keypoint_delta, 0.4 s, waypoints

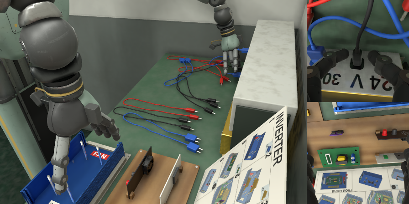R -158 352 338, 0 100 0, 42 0 91, 126, tips 0 -75 145, 23 74 147, 0 74 147, -23 74 147. L 345 526 1014, 30 93 -23, 48 6 88, 26, tips 0 24 145, 23 -101 130, 0 -20 147, -23 -107 125. Base. Camera 567, -4 57 82, 100 7 0

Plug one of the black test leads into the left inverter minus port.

R500499501500501500500501500 L477436504497499494501499502t500500500i500498498m500501499r500503503 B500500500
